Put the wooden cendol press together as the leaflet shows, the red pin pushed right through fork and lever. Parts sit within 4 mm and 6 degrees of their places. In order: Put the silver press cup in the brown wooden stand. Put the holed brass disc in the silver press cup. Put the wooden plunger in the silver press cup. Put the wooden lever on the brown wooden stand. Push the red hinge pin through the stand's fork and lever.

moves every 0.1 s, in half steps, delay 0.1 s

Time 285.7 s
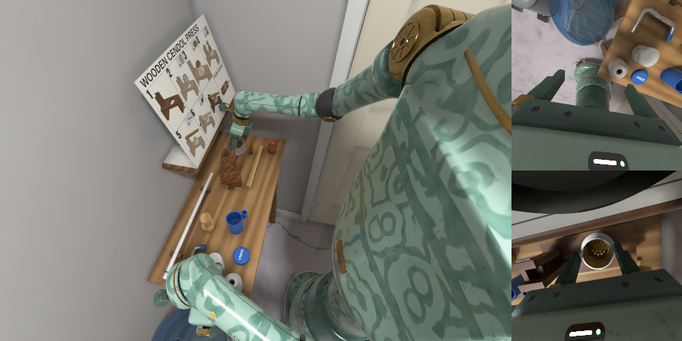C552 R470673426473596507523499597061e550607393 L469665276500600501506499600110e529618237

R501492498
R509476494
R521462484500498498500
R537462466500496498500
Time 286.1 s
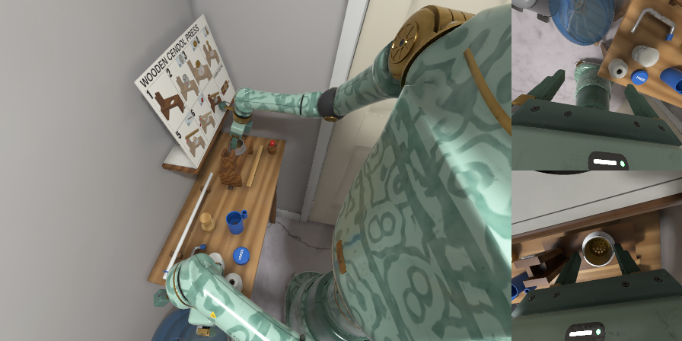C552 R471670425473596507523499597061e552607393 L469665276500600501506499600110e529618237

R544470446500492498500
R539486426500490498500
R528498413500492498500
R510506401498492499500
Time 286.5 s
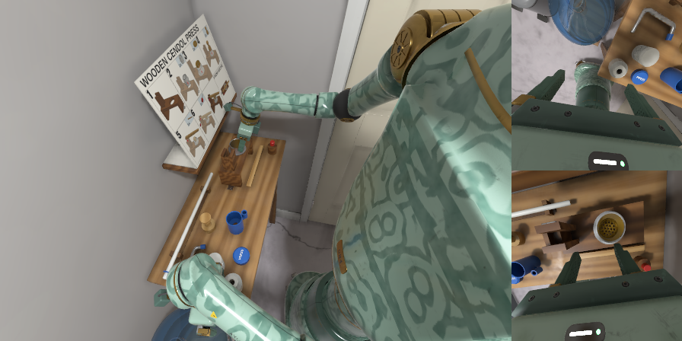C552 R479666413474596506517499599061e563609394 L469665276500600501506499600110e529618237

R496512396498492499500
R482514395498492500500e491528457
R472516398499492502500e482530451
R461516401499492504500
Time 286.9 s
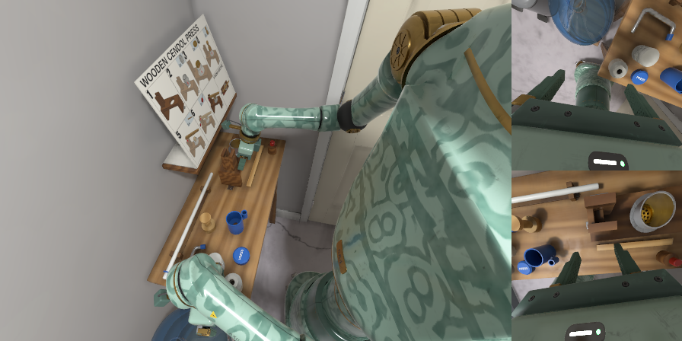C552 R478668392473596504512500599061e566614387 L469665276500600501506499600110e529618237

R455516404499492504500
R448516408499492504500
R443516411499492504500
R441518412501492504500
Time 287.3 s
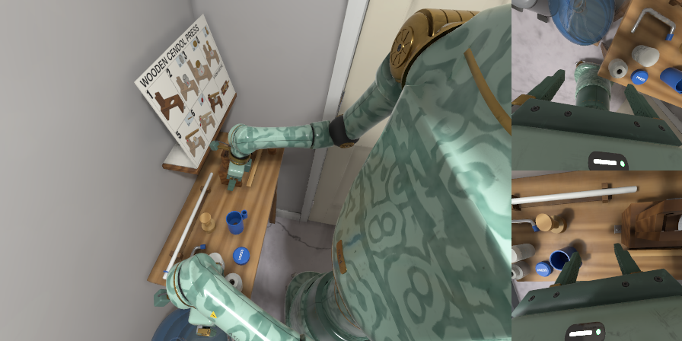C552 R468672373471596502506500600061e558619377 L469665276500600501506499600110e529618237

R439518414501490504500
R439516414500490506500
R443514422500492506500
R455512437501494504500
